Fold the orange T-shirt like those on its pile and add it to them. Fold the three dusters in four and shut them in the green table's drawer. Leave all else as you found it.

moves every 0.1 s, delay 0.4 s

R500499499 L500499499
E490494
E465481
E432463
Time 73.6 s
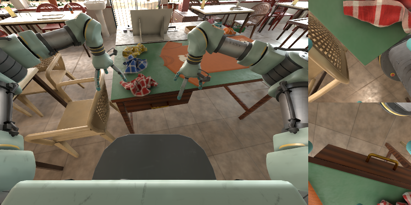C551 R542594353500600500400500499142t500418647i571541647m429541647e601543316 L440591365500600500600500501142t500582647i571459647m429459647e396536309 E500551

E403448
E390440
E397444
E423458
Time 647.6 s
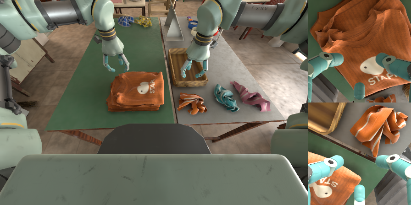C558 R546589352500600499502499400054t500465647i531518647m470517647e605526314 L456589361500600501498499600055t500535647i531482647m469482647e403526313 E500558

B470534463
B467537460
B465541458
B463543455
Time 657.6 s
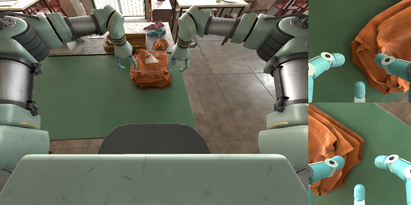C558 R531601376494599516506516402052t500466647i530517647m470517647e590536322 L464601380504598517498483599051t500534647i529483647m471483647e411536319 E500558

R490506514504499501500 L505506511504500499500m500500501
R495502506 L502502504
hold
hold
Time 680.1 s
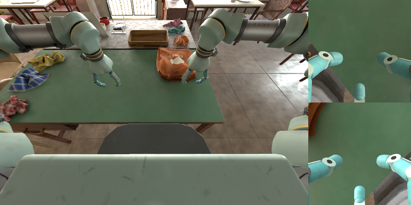C558 R548596348500600509506509401058t500463647i532519647m468519647e610530310 L446596342500600509495491599058t500537647i532482647m468481647e385531302 E500558

B500557500
B500560501
B500563501
B500565500
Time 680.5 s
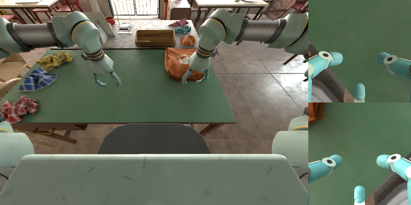C558 R549597348499600508505508400058t500463647i532519647m468519647e610531310 L446596342499600509495491599058t500537647i532482647m468481647e385531302 E500558

B500568500
B501569500
B501571500
B501571500
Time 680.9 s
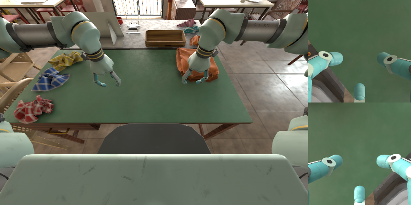C558 R549596348500600508506508401058t500463647i532519647m468519647e607531310 L446596342500600509495491599058t500537647i532482647m468481647e382531302 E500558

B500572500
B500572501
B500572501
B501570500
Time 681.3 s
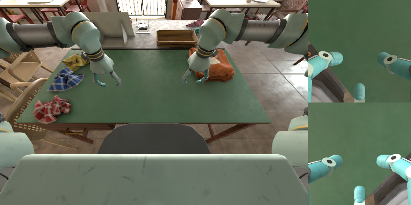C558 R549596348500600508505508401058t500463647i532519647m468519647e611531310 L447596342500600509495491599058t500537647i532482647m468481647e386531302 E500558

B501569500
B501567500
B500565500
B500562500
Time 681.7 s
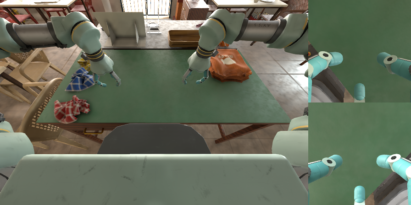C558 R549596348500600508506508401058t500463647i532519647m468519647e611531310 L447596342500600509495491599058t500537647i532482647m468481647e386531302 E500558

B500559501
B500556501
B500552500
B501548500
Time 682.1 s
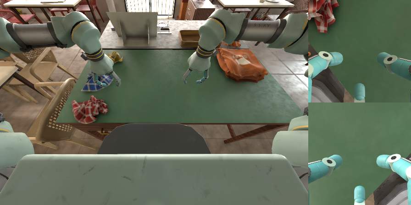C558 R549596348500600508505508400058t500463647i532519647m468519647e611531310 L447597342500600509495491599058t500537647i532482647m468481647e386531302 E500558

B501544500
B500539500
B500534500
B500529500
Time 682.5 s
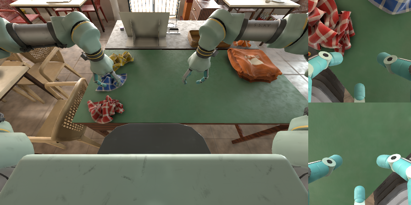C558 R549596348500600508506508401058t500463647i532519647m468519647e611531310 L447597342500600509495491599058t500537647i532482647m468481647e387531302 E500558

B500524500
B500518500
B500512500
B500507500
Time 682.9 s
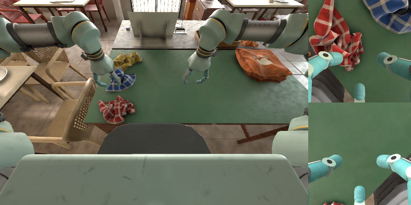C558 R549596348500600508506508400058t500463647i532519647m468519647e612531309 L447597342500600509495491599058t500537647i532482647m468481647e387531302 E500558

hold
hold
hold
hold
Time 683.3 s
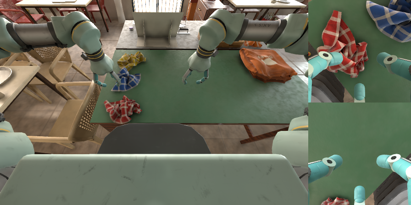C558 R549596348500600508506508401058t500463647i532519647m468519647e612531310 L447597342500600509495491599058t500537647i532482647m468481647e387531302 E500558

hold
hold
R489499494500501501500 L497499498
R477500489499501502500t500501500i499499500m501499500 L495499498
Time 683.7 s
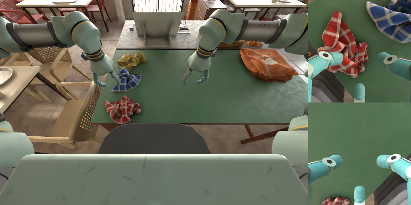C558 R549596348500600508505508400058t500463647i532519647m468519647e611531310 L447596342500600509495491599058t500537647i532482647m468481647e386531302 E500558

R459501481499502503500 L491500497
R446503476498503503500m501500500 L488502497
R439505473498503504500t500505499i494497498m505497499 L485504497
R438506473497504504500t500501500i499499500m501500500 L484506497
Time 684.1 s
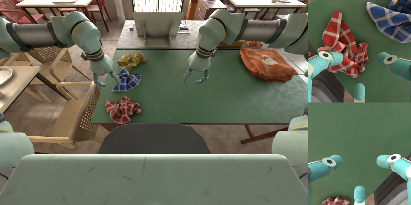C558 R548596348499600508505508400058t500463647i532519647m468519647e611531310 L446597342500600509495491599058t500537647i532482647m468481647e386531302 E500558

R440508473497504505500t500505499i494496499m506497499 L485508497
R443509473497504505500t500500501i501500500m500500501 L486509497
R445510474498503505500t500505499i494497499m506496499 L486510497
R448511475498503505500t500499500i500501500m499500500 L486511497
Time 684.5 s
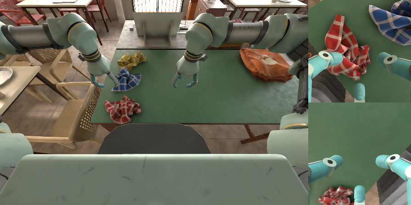C558 R533598341497600507502507400055t500464647i530518647m469518647e602532316 L443597342500600509495491599058t500537647i532482647m468481647e383532300 E500558

R450512476498504505500t500501500m500499500 L486513497
R453513477497504505500i501500500m500500501 L487514497
R455514478497504505500t500505499i495497499m506497499 L488514497
R458514479498503505500t500502500i499499500m502500500 L488514497500501500500
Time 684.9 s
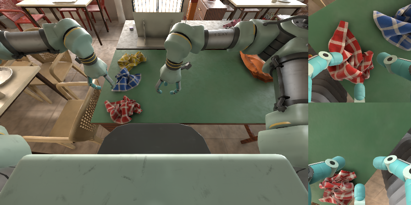C558 R514601333492600504498504400047t500468647i527515646m473516647e589537323 L438600341500600509495491599058t500537647i532482647m468481647e380534297 E500558

R461515480498503505500t500506498i493496498m507496497 L488515497499504500500
R464516481498503505500t500500501i501500501m499501501 L487516497497508499500t500499500i498501500m501501500
R466518482498503504500 L488519498495513498500t500496499i493504498m506504498
R468520483498503504500t500498501i502501501m498501501 L488521498494517497500t500497500i498501500m502502500
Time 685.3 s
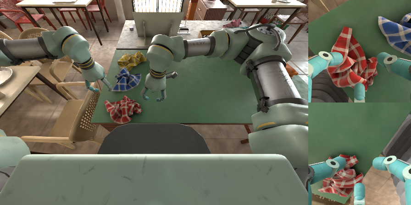C558 R498605325487599501493501400044t500469646i526515646m474515647e576543328 L434605341500600509495491599058t500537647i532482647m468481647e378537294 E500558

R470522483498503503500t500501500m499500500 L488525498493519496500t500493499i491505498m509505498
R472525484497503503500t500501500m501499500 L488527498493520496500t500498501i500500501m500500501
R474527485497503503500 L488530498493521496500t500495499i493504498m507504498
R476527486498503503500 L489530498493521496500t500501501i501499501m499499501
